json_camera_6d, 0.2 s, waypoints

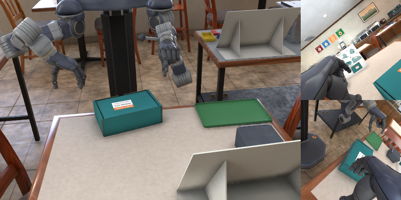R -303 -58 1124, -7 87 49, 93 -12 34, 69, tips 15 5 125, 21 89 126, 4 89 126, -12 89 121, -28 91 109. L 59 -113 1188, 3 99 -15, -5 15 99, 40, tips 15 -9 125, 15 -84 126, 6 -43 75, -10 -40 66, -22 -39 59. Base. Camera 1428, -4 -87 -50
{"right": {"position": [-0.303, -0.058, 1.124], "rotation": [-0.351, -0.485, 0.801, 0.934, -0.116, 0.339], "gripper": 0.069, "thumb": [0.015, 0.005, 0.125], "index": [0.021, 0.089, 0.126], "middle": [0.004, 0.089, 0.126], "ring": [-0.012, 0.089, 0.121], "little": [-0.028, 0.091, 0.109]}, "left": {"position": [0.059, -0.113, 1.188], "rotation": [-0.998, 0.021, -0.051, -0.048, 0.148, 0.988], "gripper": 0.040, "thumb": [0.015, -0.009, 0.125], "index": [0.015, -0.084, 0.126], "middle": [0.006, -0.043, 0.075], "ring": [-0.010, -0.040, 0.066], "little": [-0.022, -0.039, 0.059]}, "base": [0.000, 0.000, 0.000]}

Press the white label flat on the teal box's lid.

{"done": true}
